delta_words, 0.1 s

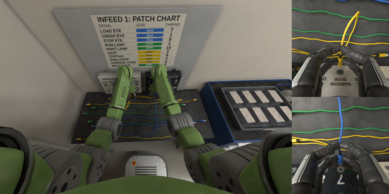R 75 706 458, 0 100 0, -100 0 -3, 0, tips 19 -6 143, 18 4 143, -18 11 145, -18 -12 145. L -118 705 451, 0 100 0, -100 0 -4, 0, tips 19 5 143, 18 -5 143, -18 -11 145, -18 11 145. Base. Head 0 57. Camera 791, 0 84 54, 100 0 0

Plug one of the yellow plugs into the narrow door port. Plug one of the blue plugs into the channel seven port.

R away 6t500521487i500469478m500462475r500539475 L left 1 away 6t500480487i500531478m500538474r500461474 B500500500
